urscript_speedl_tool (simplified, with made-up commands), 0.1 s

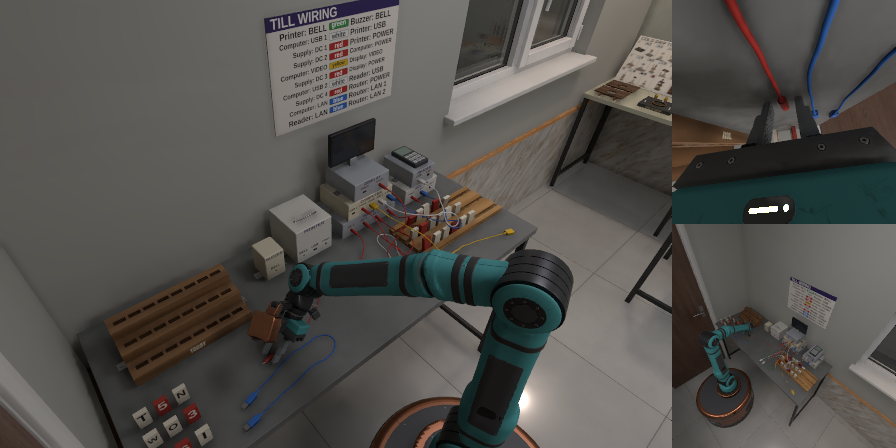R -168 989 640, -45 74 -50, 75 1 -66, 30. Camera 1807, 0 64 77, 100 0 0

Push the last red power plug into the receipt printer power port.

speedl(in_tool([0.000, 0.000, 0.000, 0.00, 0.00, 0.00]), a=5)
rq_move(253)
